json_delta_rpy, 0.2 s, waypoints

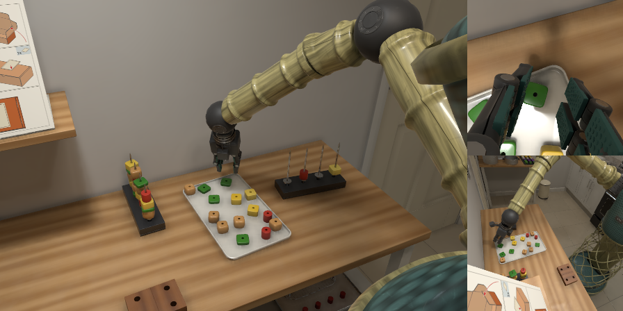R 946 -260 86, 31 -26 -92, -64 -77 0, 39. Base. Camera 30 260 814, 72 -42 -55, -50 -86 1

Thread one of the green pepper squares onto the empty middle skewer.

{"arm": {"position": {"x": 4.7, "y": 6.3, "z": -7.8}, "rotation": {"roll": -0.6, "pitch": -0.7, "yaw": -1.0}}}
